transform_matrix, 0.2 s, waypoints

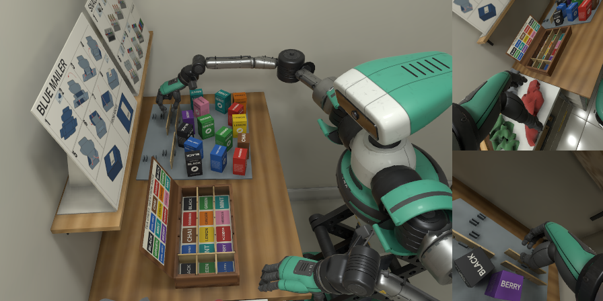R 623 -558 126, 12 0 -99, 99 -10 12, 16, tips 15 31 124, 24 62 125, 6 62 126, -10 40 66, -21 39 59. L 375 299 248, 0 -1 -100, -77 64 -1, 96, tips 15 12 123, 21 -106 124, 4 -106 125, -13 -107 122, -28 -104 102. Base. Camera 571 683 1026, -10 -73 -68, -99 14 -1
right matrix: 0.102 0.988 0.118 0.623 0.995 -0.102 -0.001 -0.558 0.011 0.117 -0.993 0.126; gripper: 0.016; thumb: 0.015 0.031 0.124; index: 0.024 0.062 0.125; middle: 0.006 0.062 0.126; ring: -0.010 0.040 0.066; little: -0.021 0.039 0.059
left matrix: -0.644 -0.765 0.002 0.375 -0.765 0.644 -0.006 0.299 0.003 -0.006 -1.000 0.248; gripper: 0.096; thumb: 0.015 0.012 0.123; index: 0.021 -0.106 0.124; middle: 0.004 -0.106 0.125; ring: -0.013 -0.107 0.122; little: -0.028 -0.104 0.102
base: 0.000 0.000 0.000

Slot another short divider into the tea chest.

right matrix: 0.154 0.981 0.116 0.630 0.988 -0.153 -0.016 -0.604 0.002 0.117 -0.993 0.121; gripper: 0.015; thumb: 0.015 0.032 0.125; middle: 0.005 0.062 0.125
left matrix: -0.644 -0.765 0.002 0.375 -0.765 0.644 -0.006 0.299 0.004 -0.005 -1.000 0.247
